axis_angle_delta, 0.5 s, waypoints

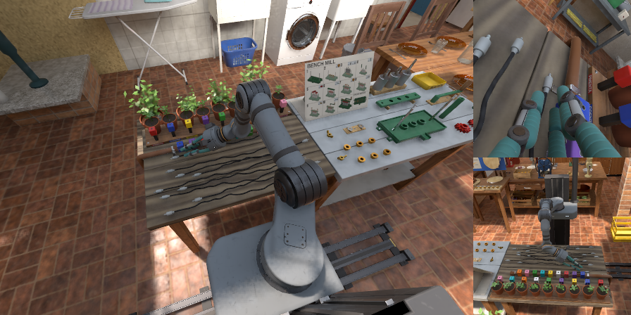R 632 210 47, 22 84 -50, 13 49 86, 21. Base. Head -17 54. Camera 10 147 790, 56 -17 -81, -29 -96 0

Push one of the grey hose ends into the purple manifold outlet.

position: 0.6 2.8 -1.0; rotation: -0.24 0.00 -0.97 3.4; gripper: 2.5
base: 0.0 0.0 0.0
